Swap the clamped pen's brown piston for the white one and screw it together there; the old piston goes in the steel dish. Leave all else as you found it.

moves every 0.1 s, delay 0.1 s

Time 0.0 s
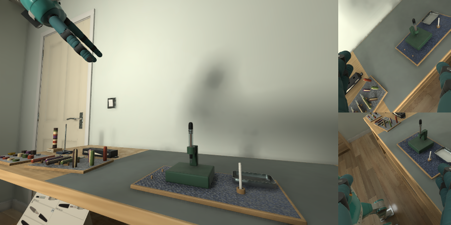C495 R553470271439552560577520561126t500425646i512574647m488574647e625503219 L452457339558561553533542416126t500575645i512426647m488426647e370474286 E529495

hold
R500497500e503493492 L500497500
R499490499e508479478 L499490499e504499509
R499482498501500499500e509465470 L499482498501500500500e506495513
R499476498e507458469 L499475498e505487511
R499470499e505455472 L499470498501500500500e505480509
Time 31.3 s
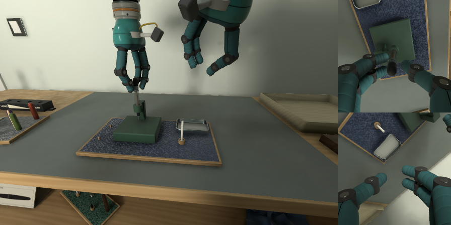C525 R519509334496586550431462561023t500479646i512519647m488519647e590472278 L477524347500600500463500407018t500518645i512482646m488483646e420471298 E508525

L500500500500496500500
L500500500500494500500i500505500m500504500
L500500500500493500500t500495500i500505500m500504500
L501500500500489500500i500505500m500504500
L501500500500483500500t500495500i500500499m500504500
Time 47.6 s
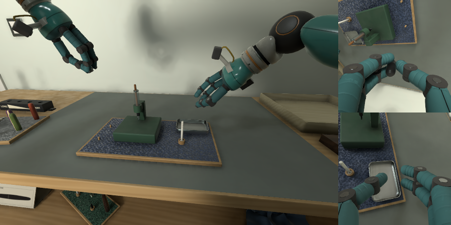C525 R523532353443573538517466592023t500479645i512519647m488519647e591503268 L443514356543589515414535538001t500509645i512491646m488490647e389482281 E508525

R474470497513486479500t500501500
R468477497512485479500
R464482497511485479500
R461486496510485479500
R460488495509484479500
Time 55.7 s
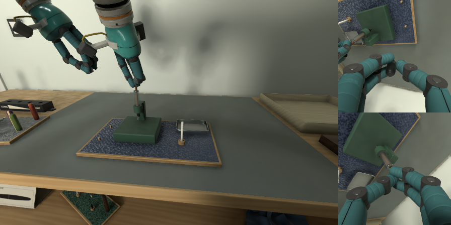C525 R479521348505586550443462572000t500497644i512500644m488503645e541477282 L443514356543589515414535538001t500509645i512491646m488490647e389482281 E508525

Rt500510495i500495498m500492497
Ri500495497
Rt500504497i500500499m500498498
R500500501t500492500i500510501m500508500
R500499501t500484502i500517503m500514502
R501497501t500484502m500514502
R501497500i500511502
R500498499499499500500
R499499500499491500500
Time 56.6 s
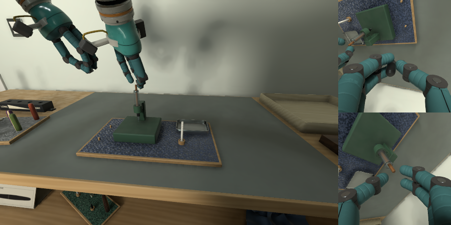C525 R479520349505587550442462572019t500481645i512517647m488517646e541476282 L443514356543589515414535538001t500509645i512491646m488490647e389482281 E508525

R499500502500483500500
R500502502500480500500
R500503502500480501500
R500504501500487501500
R500505500
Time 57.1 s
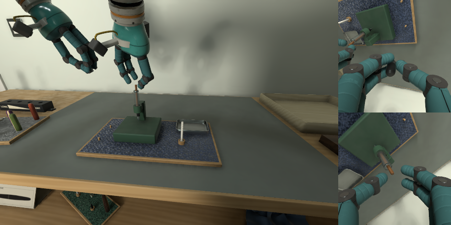C525 R479521349490587548424462552021t500481645i512518647m488518646e548478283 L443514356543589515414535538001t500509645i512491646m488490647e389482281 E508525

R499504500
R499503500
R500502500
hold
hold
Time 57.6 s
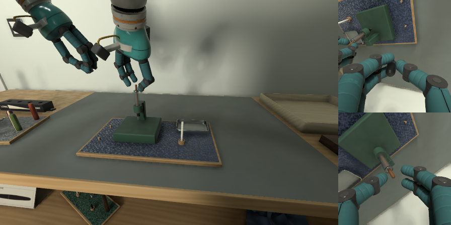C525 R479523349489587548423462551021t500481645i512518647m488518646e549479283 L443514356543589515414535538001t500509645i512491646m488490647e389482281 E508525

hold
R502500501t500501500i500498499m500499500
R503500502t500506498i500494498m500495499
R503500502t500501500i500498500m500499500
Rt500506498i500494498m500495498
Rt500500502i500501501m500499501
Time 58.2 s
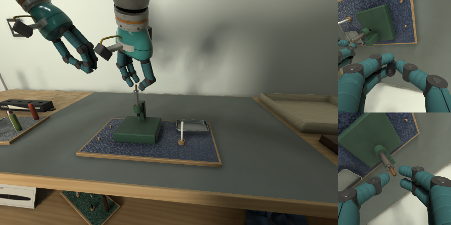C525 R480523350489587548423462551012t500485644i512513645m488514645e549479283 L443514356543589515414535538001t500509645i512491646m488490647e389482281 E508525

Rt500503499i500498499m500497499
Rt500498501i500502501m500501501
hold
Rt500502501i500498501m500498501
R499500500i500496501m500496501
Rt500504500
Rt500504500i500495500m500495500
Rt500504500i500494499m500494499
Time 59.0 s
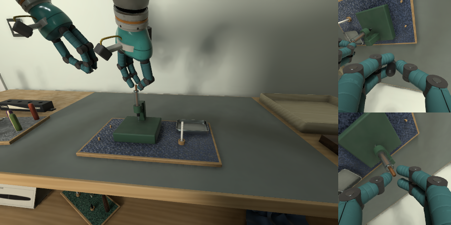C525 R479523350489587548423462551006t500488645i512510647m488511647e549479283 L443514356543589515414535538001t500509645i512491646m488490647e389482281 E508525

Rt500504500i500494499m500494499
Rt500501500i500499500m500499500
Rt500506497i500495498m500496498
Rt500513493i500490495m500492496
Rt500517491i500486493m500489494
Rt500514492
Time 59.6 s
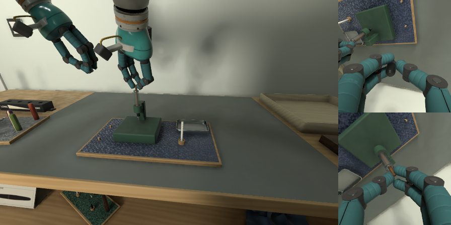C525 R479523350489587548423462551000t500492644i512507647m488503645e549479283 L443514356543589515414535538001t500509645i512491646m488490647e389482281 E508525

Rt500514493i500486493m500493496
Rm500493497
hold
hold
hold
hold
R500499500
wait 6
R500498500
hold
hold
R500499499500504500500
R499499498500509500500e493495500
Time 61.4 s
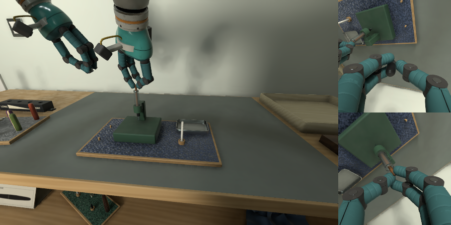C525 R479523350490587548423462552000t500493644i512506646m488500643e549479283 L443514356543589515414535538001t500509645i512491646m488490647e389482281 E508525

R499499498500511500500
R499498498500510500500
R499497499500506499500
R500497500
R500496500
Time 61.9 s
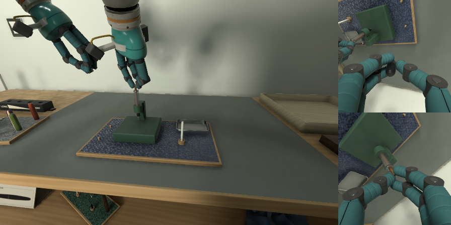C525 R479523350498587549432463563000t500493644i512506646m488500643e545477283 L443514356543589515414535538001t500509645i512491646m488490647e389482281 E508525

R500495499
hold
Ri500485493
hold
hold
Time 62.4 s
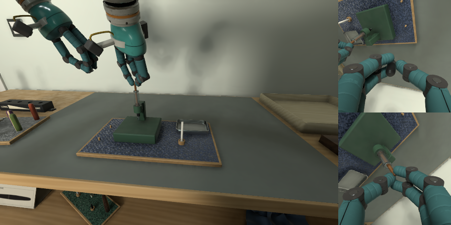C525 R479521349498587550432462563000t500493644i512506646m488500643e545477283 L443514356543589515414535538001t500509645i512491646m488490647e389482281 E508525

hold
hold
hold
R500501500
hold
